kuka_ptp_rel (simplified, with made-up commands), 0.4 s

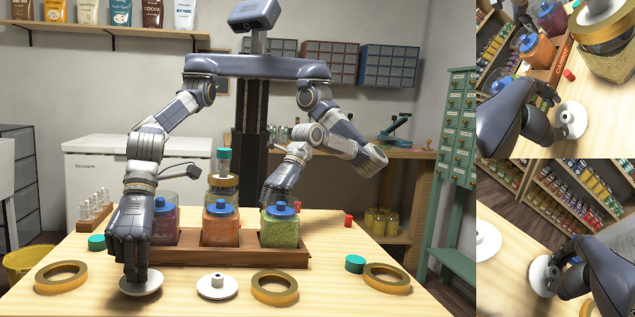R joints 25 66 -57 40 44 -54 10, 729 -266 862, 0 0 -100, 100 0 0, 16, tips 15 31 124, 23 62 125, 6 61 125, -9 40 58, -21 40 53. L joints 40 49 -83 107 42 -69 15, 449 24 879, 0 -1 -100, -71 70 -1, 43, tips 15 -18 124, 23 -76 126, 7 -76 125, -10 -40 66, -21 -39 60. Torso joints 569. Base. Camera 1277 -132 1187, -98 6 -19, 5 100 5

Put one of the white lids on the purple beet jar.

R: PTP_REL {A1 3.99, A2 4.91, A3 0.00, A4 10.14, A5 1.58, A6 -10.62, A7 3.53}
R: GRIP(1.6)
R: SET_thumb({thumb_x -0.4, thumb_y 2.6, thumb_z -0.7})
R: SET_index({index_x -0.2, index_y -1.0, index_z -0.7})
R: SET_ring({ring_x -0.3, ring_y 1.9, ring_z -1.7})
R: SET_little({little_x -0.2, little_y 0.6, little_z -1.1})
L: PTP_REL {A1 0.03, A2 -0.05, A3 -0.06, A4 -0.02, A5 -0.05, A6 0.05, A7 -0.02}
L: GRIP(43.1)
